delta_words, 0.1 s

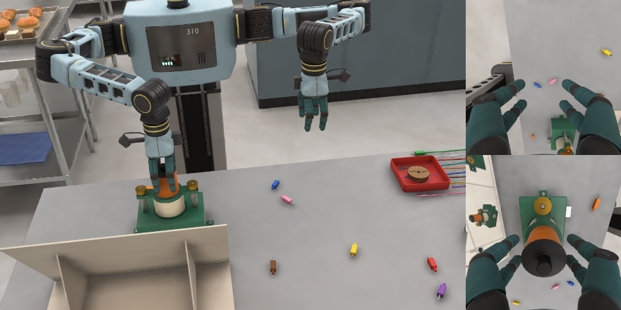R -210 711 945, 0 100 0, -9 0 100, 71, tips 19 -44 131, 19 43 131, -19 43 131, -19 -43 131. L 165 649 1080, 0 100 0, 8 0 -100, 54, tips 19 35 131, 19 -35 131, -19 -35 131, -19 34 131. Base. Camera 885, -3 57 82, 100 6 0

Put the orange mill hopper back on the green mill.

R up 6 close 1t500500500i500500500m500501500r500499500 L right 0 tipaway 0 open 1t500499500i500500500m500500500r500500500 B500500500
